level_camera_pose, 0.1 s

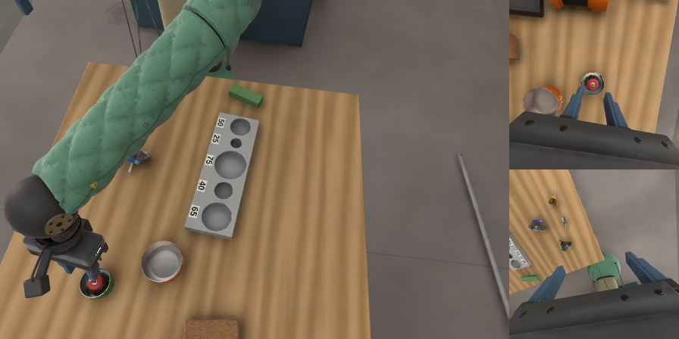R -453 440 556, 0 100 0, -97 0 26, 110. L -277 652 106, -7 97 -25, -97 0 26, 36. Camera 760, 6 89 44, 100 -6 0
R387610389500600500403500526110 L431663277493597475403500526036

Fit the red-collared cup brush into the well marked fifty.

L430670275
